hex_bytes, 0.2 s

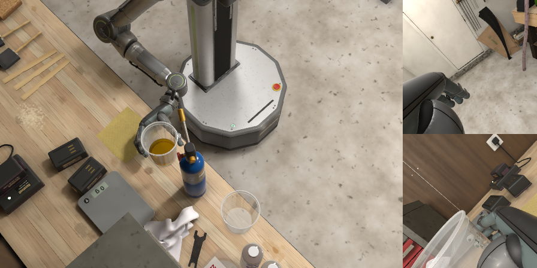R -195 1474 616, 23 12 -97, -97 0 -23, 103, tips 18 -21 142, 25 101 149, 5 99 149, -15 101 145, -33 101 130. L 680 1023 1230, 0 100 0, -68 0 73, 114, tips 18 13 147, 25 -124 148, 5 -124 149, -15 -125 145, -33 -123 122. Camera 1549, -3 91 41, 100 3 0

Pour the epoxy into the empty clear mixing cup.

8008008008008008002318018488188008088008008068028047EF800800800800800800800800800800000800800800800800800800800800800800800800800800
